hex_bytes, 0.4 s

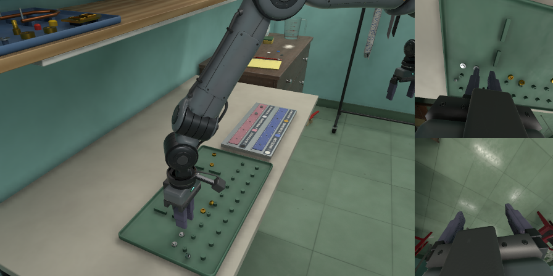R 840 551 1253, 0 100 0, 97 0 23, 94. L -61 580 560, 0 100 1, 44 -1 90, 22. Base. Camera 627, 0 52 85, 100 1 0

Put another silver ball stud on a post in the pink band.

8008008008008008000007EA740847800800800C3C800800800
